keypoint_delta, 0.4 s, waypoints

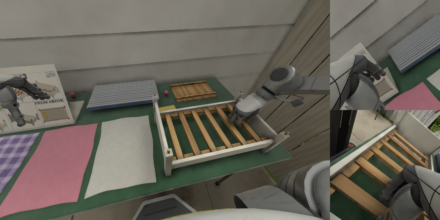R 352 442 338, 12 99 3, -96 12 -25, 20, tips 13 18 137, 24 54 133, 6 53 131, -10 52 126. L -436 276 276, 0 100 0, 21 0 -98, 104, tips 9 10 133, 25 -112 135, 6 -113 135, -11 -113 131. Base. Head -12 46. Camera 508, 0 72 69, 100 0 0

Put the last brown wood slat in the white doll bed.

R500501500496501499504500501t499494499i500500501m500503503r500505503 L500500500 B500500500 E500500
